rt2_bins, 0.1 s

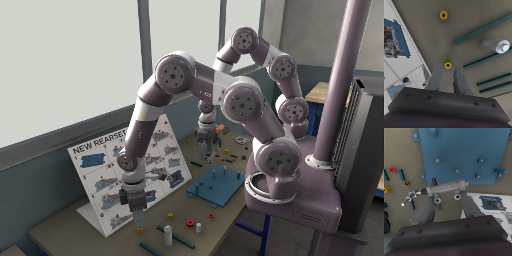R 368 -107 100, 0 0 -100, -2 100 0, 60. L 425 300 55, 0 -1 -100, -72 69 0, 30. Base. Camera 11 769 623, 40 -83 -39, -90 -44 0

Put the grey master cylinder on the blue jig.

0 123 136 127 128 126 85 118 128 128 128 128 128 128 174 128 128 128
